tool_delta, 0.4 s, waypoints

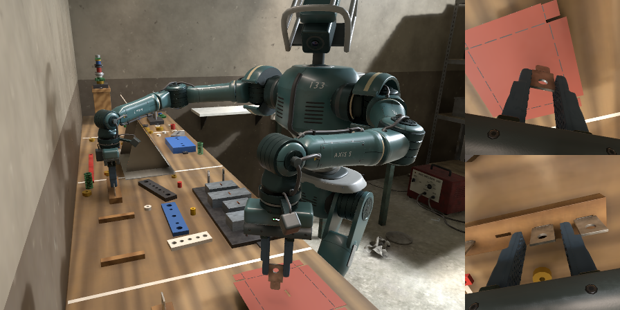R -397 442 1109, 0 100 1, 36 0 -93, 40. L 80 376 537, 1 100 0, -99 1 17, 25. Base. Camera 1344, 0 30 95, 100 -1 0

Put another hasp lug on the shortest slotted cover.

R500500501500500500460 L500500500500500500476 B500500500
